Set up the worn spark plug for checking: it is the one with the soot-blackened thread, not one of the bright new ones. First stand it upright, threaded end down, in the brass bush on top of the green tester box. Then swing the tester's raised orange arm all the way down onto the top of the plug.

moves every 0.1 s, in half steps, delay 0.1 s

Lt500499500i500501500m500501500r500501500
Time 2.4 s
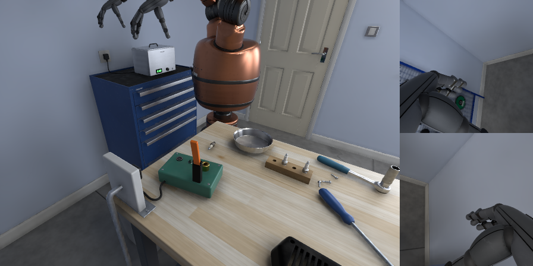C530 R404513512500600500401500486081t513490603i518589604m503590605r489590602e476442573 L465516428500600501599499514081t513510603i518411604m503411605r489410602e534426473

L509504496500496498500t500489501i500512501m500512500r500512500
L522512490501492498500i500514501
L537522483503488495500t500486500i500513500m500512500r500512500
L550530477502484493500t500494501i500502500m500501500
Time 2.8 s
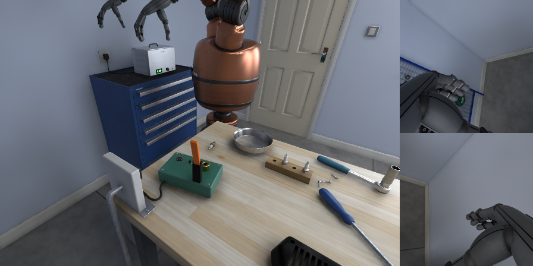C530 R404513512500600500401500486081t513490603i518589604m503590605r489590602e476442573 L470519426503600502598497519063t513499604i518425605m503422605r489422602e535426472

L561536470504478491500t501478499i500511500m500506500r500506500
R500498502 L572540466503474489500t500492500i500505500m500502500
L576544465503474487500t501478496i500514499m500508499
L577546462503474489500t499508500i500496500m500502500
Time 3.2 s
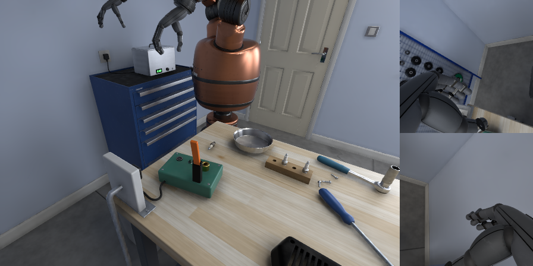C530 R404513512500600500401500486081t513490603i518589604m503590605r489590602e476442573 L485528419510599506592489537040t513483604i518433605m503427605r490427602e535427470

L577546462503474489500
L578546464505472486500
L577546462505472486500
L579546462503472489500
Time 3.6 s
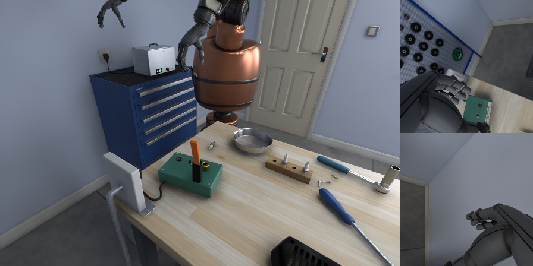C530 R404513512500600500401500486081t513490603i518589604m503590605r489590602e476442573 L503538411517598513581479554052t512492605i518428606m503428605r490428602e535431465

L577544462503474489500
L577544462503474489500
L570542466503476489500
L563538470503478489500
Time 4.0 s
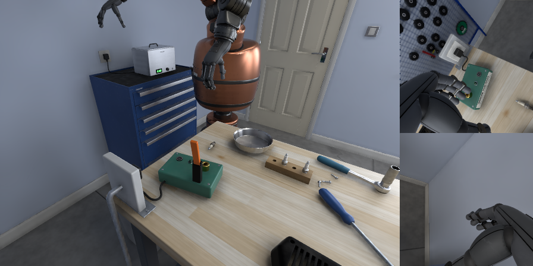C530 R404513512500600500401500486081t513490603i518589604m503590605r489590602e476442573 L519548404522596519567471568052t512493605i518428605m503428605r490428602e534437458

L552530477502482491500
L541522482500486494500
L526514489501492496500
L509504496
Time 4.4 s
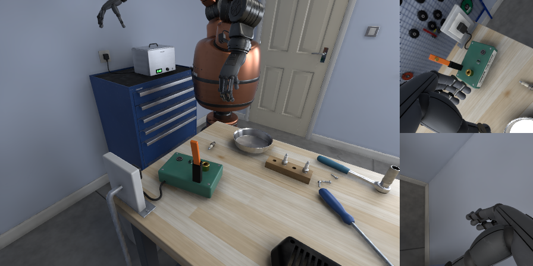C530 R404513512500600500401500486081t513490603i518589604m503590605r489590602e476442573 L529553400525594523558466575052t512493605i518428605m503428605r490428602e533442454

L500500500500498500500
hold
hold
Lt501501500i500499500m500501500
Lt501505500i499494500m500513495r500507499
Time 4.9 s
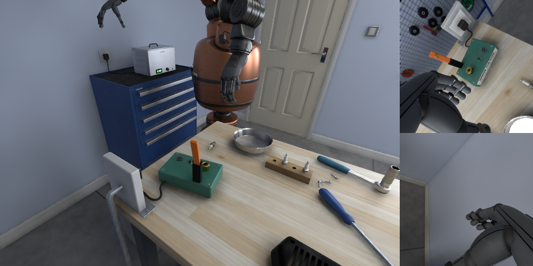C530 R404513512500600500401500486081t513490603i518589604m503590605r489590602e476442573 L529554400525594524557466575052t512493605i518428605m503428605r490428602e533442454

Lt501511500i497488500m500526483r501526489
Lt500515499i496486499m501532465r501535472
Lt500513498i496490498m502522464r502530461
Lr501514468
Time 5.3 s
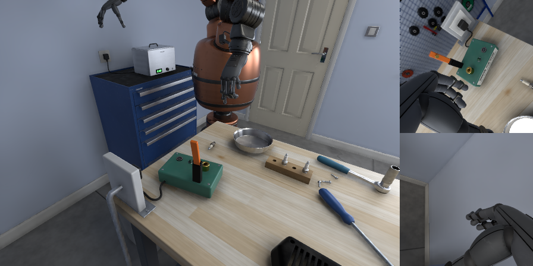C530 R404513512500600500401500486081t513490603i518589604m503590605r489590602e476442573 L529554400525594524557466575056t513505604i514414605m504459580r491459583e533442454

hold
Li500498499m500500497r501501494
Lt500501500r500500496
Lt500499501i500501500m500500499
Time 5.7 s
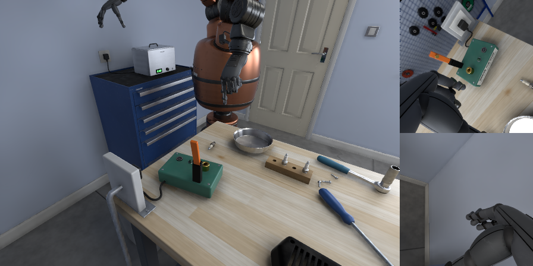C530 R404513512500600500401500486081t513490603i518589604m503590605r489590602e476442573 L529554400525594524557466575059t513510603i513414605m505463563r492467559e533442454

L500502502500498498500t500482502i500512501
L499504502498492499500t500483501i500511500r500499499
L495508503497484497500t500489500
L493512504496478493500t500496498i500507499
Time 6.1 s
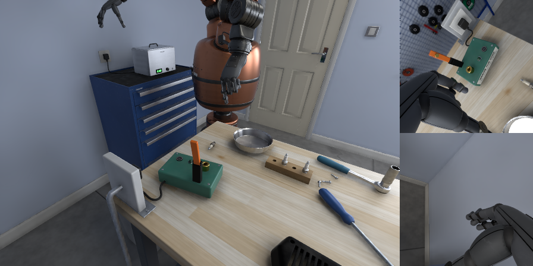C530 R404513512500600500401500486081t513490603i518589604m503590605r489590602e476442573 L528554400524594524553466578039t513496607i513426606m505463563r491466556e531442454

L491516504496474491500t500498498i500510500
L489518507496470491500t500491500i500505500
L487520507494468491500t500495500i500505500
L487520507494468491500t500496500
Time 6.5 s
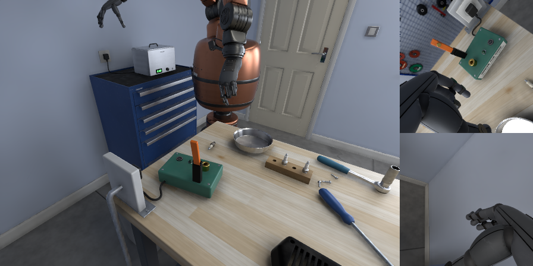C530 R404513512500600500401500486081t513490603i518589604m503590605r489590602e476442573 L527558401526593526536466587031t513492604i513434605m505463563r492466556e524443455

L489518507494468491500t500497500
L489518507495468489500t500499500i500502500
L487520507495468489500t501489499i501511498m500500498r500500498
L487520505494468491500t500499500i500501500m500500499r500501500
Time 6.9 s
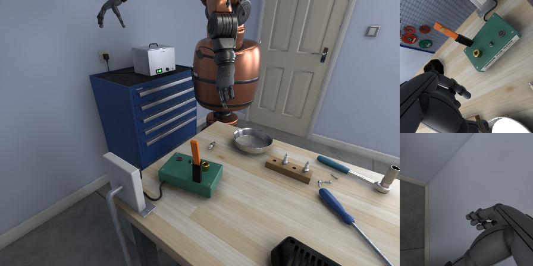C530 R404513512500600500401500486081t513490603i518589604m503590605r489590602e476442573 L524562403526592529508468594025t513487605i513436605m505463562r492466556e503452459

L487518505494468491500t499500500i499497500m500500501
L489518507495468489500t499503500i499494501m500500501r500500501
L489520507495468489500
L487520507494468491500
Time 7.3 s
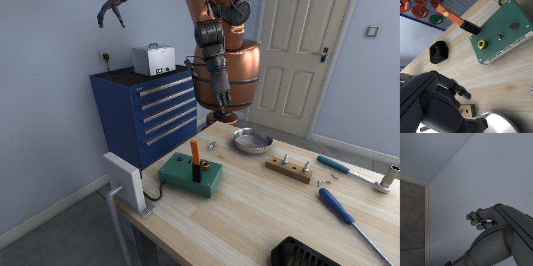C530 R404513512500600500401500486081t513490603i518589604m503590605r489590602e476442573 L521567404525591531482473594023t513485604i513436605m505464562r492467556e486465465

L487520507494468491500
L489520507493468489500
L489520507495468489500e457582535
L489518507495466489500
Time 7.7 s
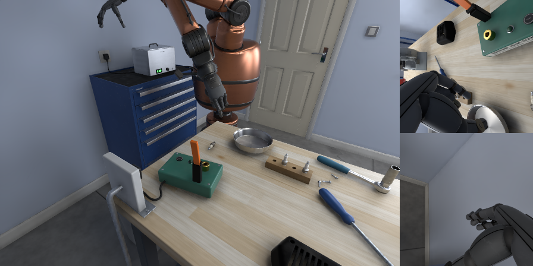C530 R404513512500600500401500486081t513490603i518589604m503590605r489590602e476442573 L519571405525591533457480588023t513485604i513436606m505464562r492466556e475482473

L489522507494466491500
L490528509494468491500
L490538509496468491500
L486550510495468489500
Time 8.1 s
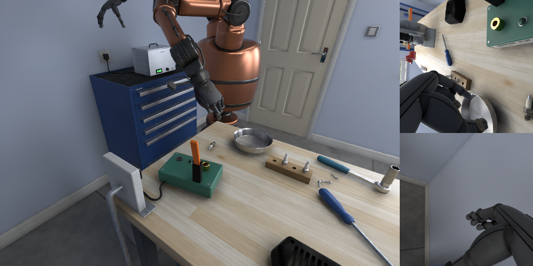C530 R404513512500600500401500486081t513490603i518589604m503590605r489590602e476442573 L516577407523591535435487575023t513485604i513436606m505464562r492466556e472497476

L485560508494468491500
L485564508494468491500
L485558508496472493500
L487550507496476493500
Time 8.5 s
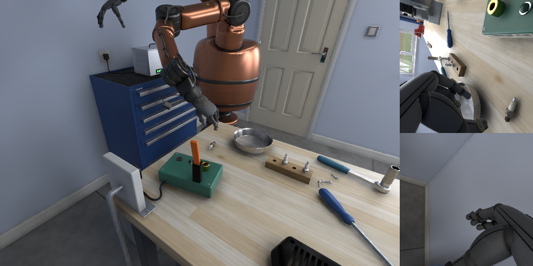C530 R404513512500600500401500486081t513490603i518589604m503590605r489590602e476442573 L513590409521590537418496557023t513485604i513436606m505464562r492466556e474512475

L491540506497482495500
L495528505497486497500
L497516503
hold
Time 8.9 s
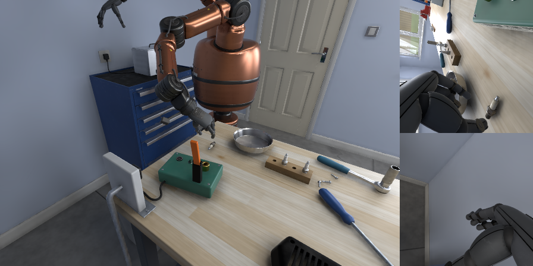C530 R404513512500600500401500486081t513490603i518589604m503590605r489590602e476442573 L511598410520591538411500546023t513485604i513436606m505464562r492466556e477518473

hold
hold
hold
L509510502t500499500i500501500
L517522504500502500500t501488498i501512498m500500499r500500499
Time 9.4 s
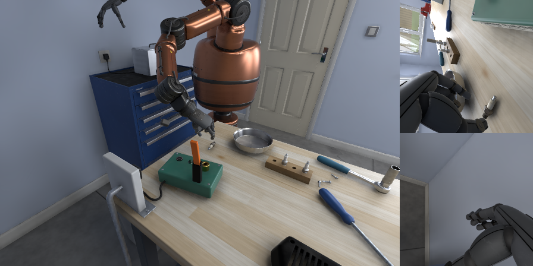C530 R404513512500600500401500486081t513490603i518589604m503590605r489590602e476442573 L511599410519591538411500546023t513485604i513436606m505464562r492466556e478518473

L522530505t500496500i500504500m500499500r500500499e507524504
L520530505500504500500t501484497i502516496m500500499r500500499
L514530505t499503501i499497501m500500501r500500501
L507528504r500500501
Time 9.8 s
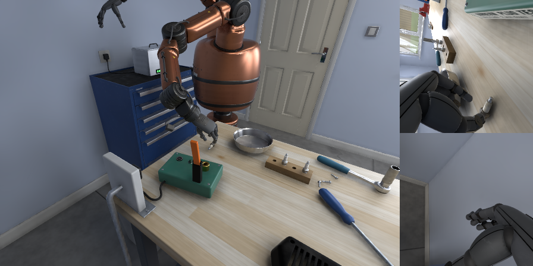C530 R404513512500600500401500486081t513490603i518589604m503590605r489590602e476442573 L515605411520590537412500548007t513475603i514447604m505463562r492466555e479523473

L505524505
L503518503
L500510502
hold
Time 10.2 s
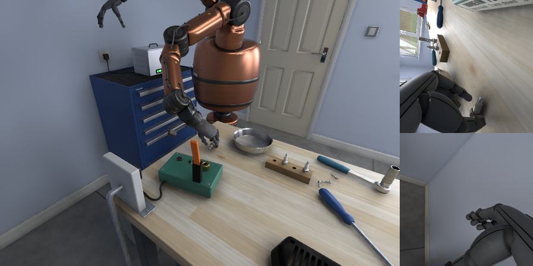C530 R404513512500600500401500486081t513490603i518589604m503590605r489590602e476442573 L516610412520591537412500548017t512481604i512440606m505463563r492466556e481525473

L502500500
hold
L500500500t500494500i500507500
L500504500
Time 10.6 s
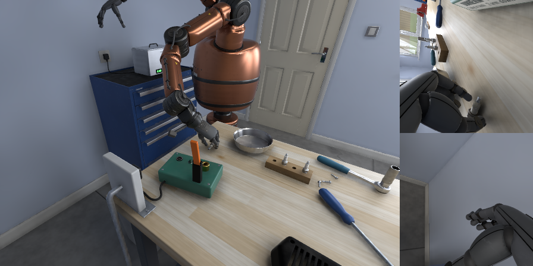C530 R404513512500600500401500486081t513490603i518589604m503590605r489590602e476442573 L516610412520591537412500548017t512481604i512440606m505463563r492466556e481526473

L502506500i501507500
L502504500t501495500i501508500
Li501507500
Lt500496500i501508499
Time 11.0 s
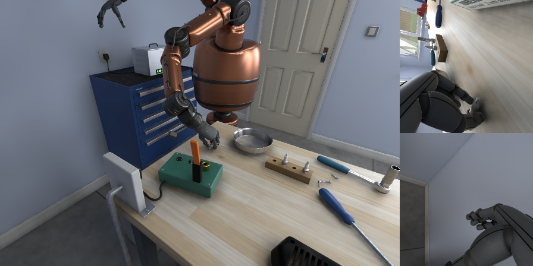C530 R404513512500600500401500486081t513490603i518589604m503590605r489590602e476442573 L516611411521591537412500548006t513475604i513448606m505463563r492466556e481526472

Lt500496500i501510499
Lt500495500
Lt500498499i501505498
Lt501493497i502510496m500500498r500500499
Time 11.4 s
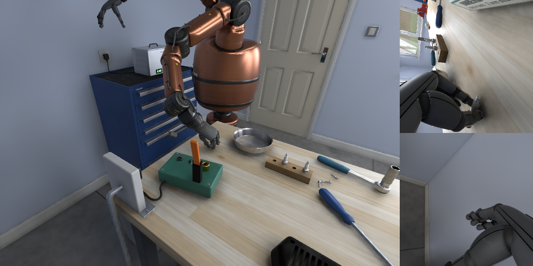C530 R404513512500600500401500486081t513490603i518589604m503590605r489590602e476442573 L517611411521591537412500548002t513472605i513452607m505463563r492466556e481526472

Lt501487495i503515494m500500497r500500497
Lt502485495i503515494
Lm500500497
L496502499m500500497r500500498
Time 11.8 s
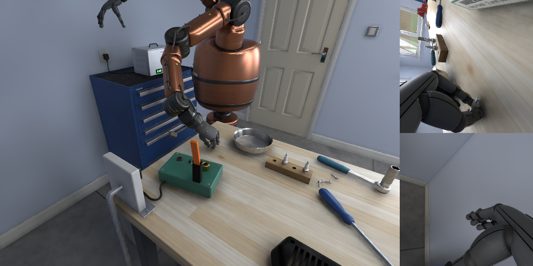C530 R404513512500600500401500486081t513490603i518589604m503590605r489590602e476442573 L517611412521590537412500548000t513471604i515454606m505463560r492466553e481526472

L496490499r500500498
L498474499i500515494m500500497r500500498
L499454496497502505500t503489497i499513495r500500498
L500444490492504510500t503493498i499508497m500500498r500500498
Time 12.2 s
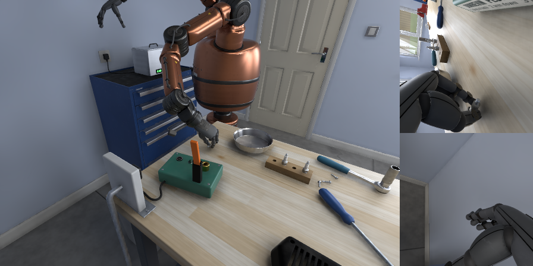C530 R404513512500600500401500486081t513490603i518589604m503590605r489590602e476442573 L516607411520591537412500548000t512471604i515454606m505463556r492466551e478521473

L498446482486508518500t503494499i501507498m500500498r500500498e474448513
L496452476481512523500t502493498i501506498r500499499
L497454472480512526500r500499499
L499456471480512526500
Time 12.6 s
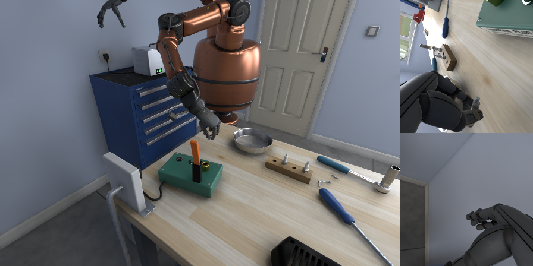C530 R404513512500600500401500486081t513490603i518589604m503590605r489590602e476442573 L515597407511596527416494554001t514472605i514454606m505463554r492466549e474512475

L499456471480512526500
L499460471478512526500
L497468470478512528500e529406458
L497474472480512526500e551398442
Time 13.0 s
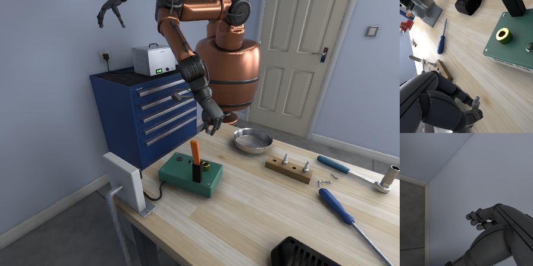C530 R404513512500600500401500486081t513490603i518589604m503590605r489590602e476442573 L514587399490599508424487564001t514472604i513453606m505463554r492465548e477489468

L498482476483512521500e560414442
L502490483487508516500e549448457
L506498492492504510500e508496492
L501496489490506511500e470542522
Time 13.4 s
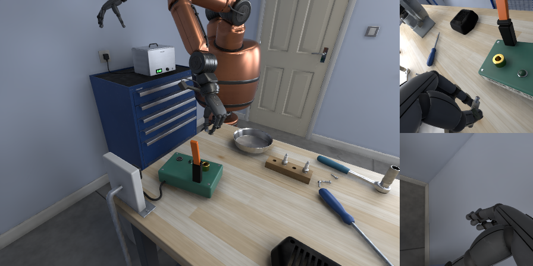C530 R404512512500600500401500486081t513490603i518589604m503590605r489590602e476442573 L513584395476597498430484570001t514472604i513453606m505463554r492465548e485478460

L494492483486510518500e462560530
L492490475481512523500e471566524
L495490470478512526500t500493498m500500501e486564510
L497490470478512528500r500499500
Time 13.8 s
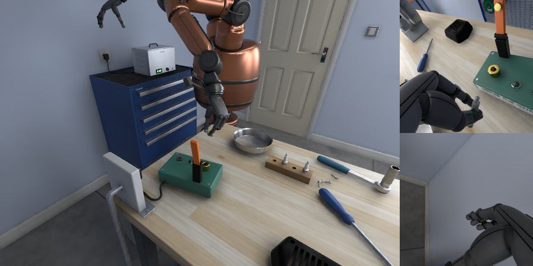C530 R404512512500600500401500486081t513490603i518589604m503590605r489590602e476441573 L512583390463592489438484577001t514472604i513453606m505463554r492465548e479491465

L499492471478514528500t500492497i501509497m500499500
L499492471478514528500t500493498i501508497r500499499
L497494472478512526500t501492498i501509497
L497500472478512526500t501493498i501508497
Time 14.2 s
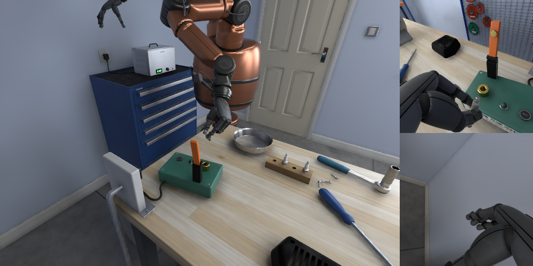C530 R404513512500600500401500486081t513490603i518589604m503590605r489590602e476441573 L511581383443580479449486585001t513472604i513454606m505462554r492464548e483501461

L501508471480512528500i501506498e561494437
L500512469480512528500t501492497i501508497r500500501e598448407
L497506462478512528500t502490497i502509497e603466418
L495506462478512526500t502489497i502511496m500500499r500500499e583510446
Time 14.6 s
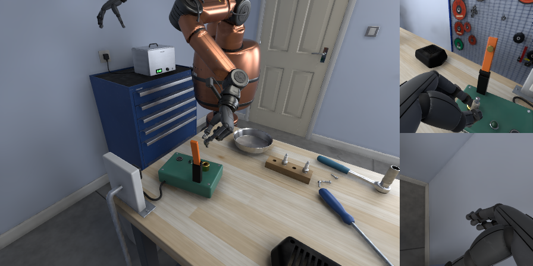C530 R404512512500600500401500486081t513490603i518589604m503590605r489590602e476441573 L510582376427562473459491591001t513472604i513454606m505462554r492464548e500497446

L495512472481512521500t501488496i502512495r500500499e565530465
L496508476486510518500t501486495i502514494e550534477
L498508482489508515500t501490497i502510497m500500499e536534487
L499506488492506510500t501494498i501506498e527526491
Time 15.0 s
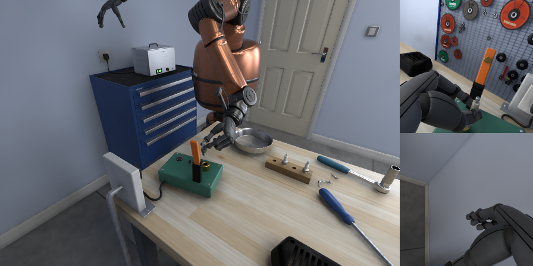C530 R404513512500600500401500486081t513490603i518589604m503590605r489590602e476442573 L509584369416546472468498595001t513471604i514454605m505462553r492464547e512504440

L500504494495502505500m500500501
Lr500500501
Lt501493498
hold
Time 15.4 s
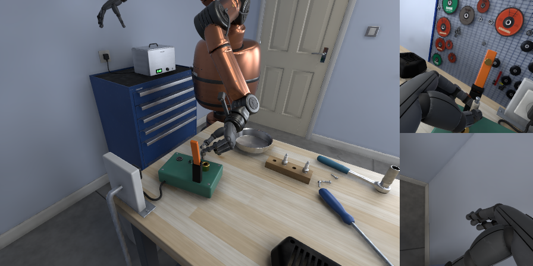C530 R404513512500600500401500486081t513490603i518589604m503590605r489590602e476441573 L508584368414542472469500595002t513472604i514453606m505462554r492464548e513506440

hold
L504502499
L508508498501500498500e511504495
L508510498e515500494
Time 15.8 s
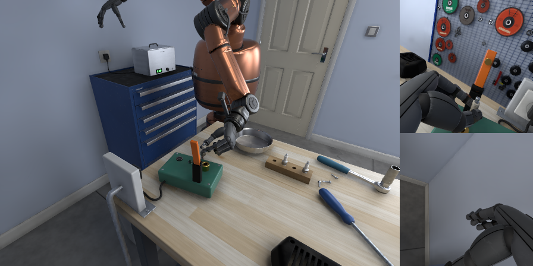C530 R404513512500600500401500486081t513490603i518589604m503590605r489590602e476442573 L509585368414543472469500595002t513472604i514453606m505462554r492464548e514506440

L506508499e517500494
L506504499e513502495
hold
L502500501500500498500
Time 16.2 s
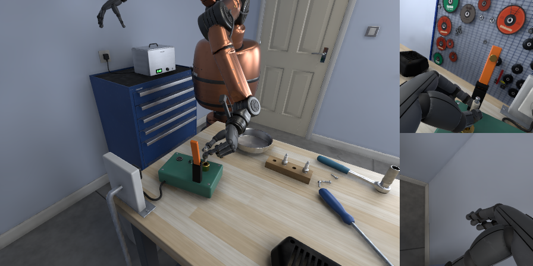C530 R404513512500600500401500486081t513490603i518589604m503590605r489590602e476442573 L510586367414543472469500595002t513472604i514453606m505462554r492464548e517506439

hold
hold
L500502500
L500506500500500498500e511502495
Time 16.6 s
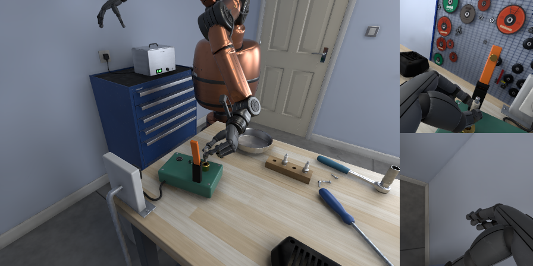C530 R404513512500600500401500486081t513490603i518589604m503590605r489590602e476442573 L510587367415544472469501595002t513472604i514453606m505462554r492464548e517507439

L500508500e515500494
L500506498e515502494
L498504499e513502495
L500504500e510498498
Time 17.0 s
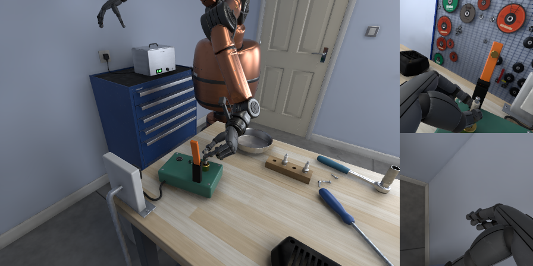C530 R404513512500600500401500486081t513490603i518589604m503590605r489590602e476442573 L510588367415544472469501595002t513472604i514453606m505462554r492464548e520506438

L500504500e510498498
L502506501e512498497
Lt500492498i501508498
Lt500490497i502509497
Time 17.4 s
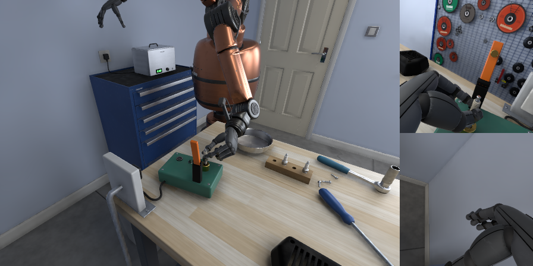C530 R404513512500600500401500486081t513490603i518589604m503590605r489590602e476442573 L510589367415544472469501595002t514472604i514453606m505462554r492464548e522506437

Lt499489497i502511496m500500499r500500499
Lt499488496i502513495
Lt500486495i502515494
L500500502m500500499
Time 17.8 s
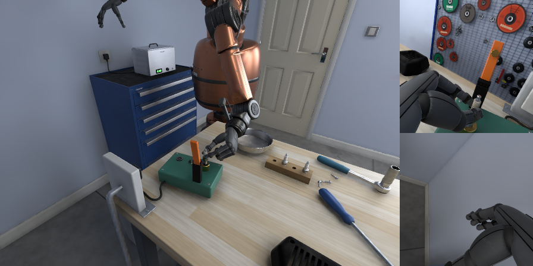C530 R404513512500600500401500486081t513490603i518589604m503590605r489590602e476442573 L510589367415544472469501595001t515471604i514454606m505462553r492464547e522506437

L500496502t499486495i502514494e507492496
L500492500e513484495
L500490500t500490497i501511496e511486495
L500492500t500494499i501507498e507494496
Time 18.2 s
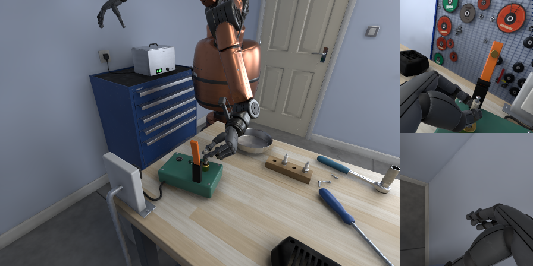C530 R404513512500600500401500486081t513490603i518589604m503590605r489590602e476442573 L510588367415545472469501595001t513471604i513454606m505462553r492464547e524503436

Lt501494498m500500501
Lr500500501
L500498500
hold
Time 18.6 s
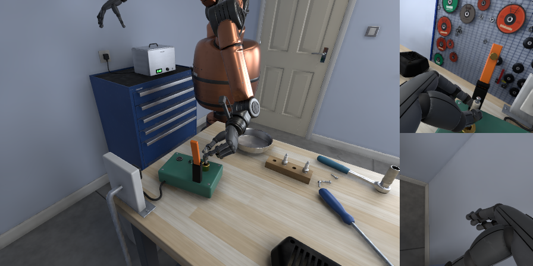C530 R404513512500600500401500486081t513490603i518589604m503590605r489590602e476442573 L510587367415545472469501595002t513472604i513453606m505462554r492464548e524503436

hold
L500500502
L500502500e510500498
L500506500e516502496
L500504498e514502497
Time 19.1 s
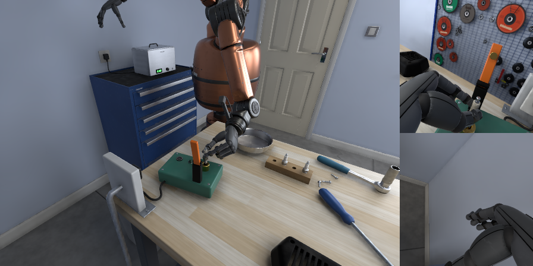C530 R404513512500600500401500486081t513490603i518589604m503590605r489590602e476442573 L510588367415545472469501595002t513472604i513453606m505462554r492464548e526503436

L500504498e506506499
L500504500e506506499
L500504502e506504499
L500502500e500504500
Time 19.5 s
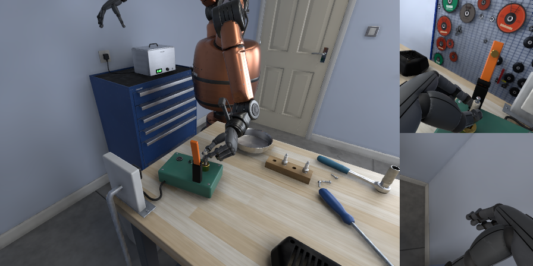C530 R404513512500600500401500486081t513490603i518589604m503590605r489590602e476442573 L509589367415544472470501595002t513472604i513453606m505462554r492464548e527504436

hold
hold
hold
L500504502
L502508501e510504500
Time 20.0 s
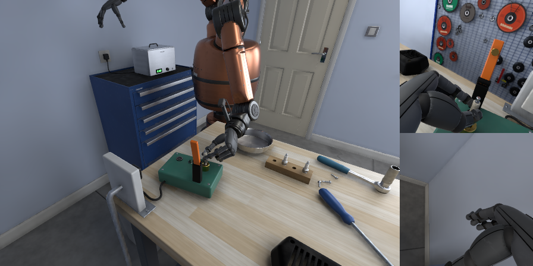C530 R404513512500600500401500486081t513490603i518589604m503590605r489590602e476442573 L509589367415545472470501595002t513472604i513453606m505462554r492464548e527505436

L502510501e520504497
L502508500e514504499
L500504500e508506498
hold
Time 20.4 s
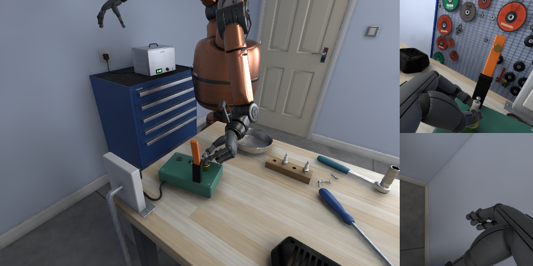C530 R404513512500600500401500486081t513490603i518589604m503590605r489590602e476442573 L510591367415544472469501595002t513472604i513453606m505462554r492464548e530506435

hold
hold
Lt501495499i501505498m500501501
Lt500498500i500502500m500500501
